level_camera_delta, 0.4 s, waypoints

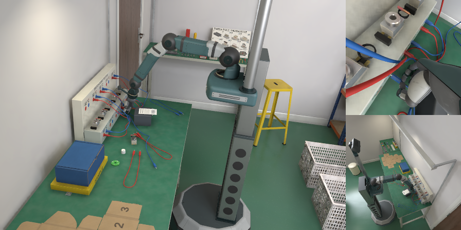R -238 996 1820, -31 78 -54, 11 59 80, 0, tips 18 38 106, 21 54 109, 7 44 69. Base. Camera 1824, 4 47 88, 100 -8 0

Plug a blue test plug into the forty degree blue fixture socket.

R491499501500500501500t500504498i499494497m500500500 B500500500
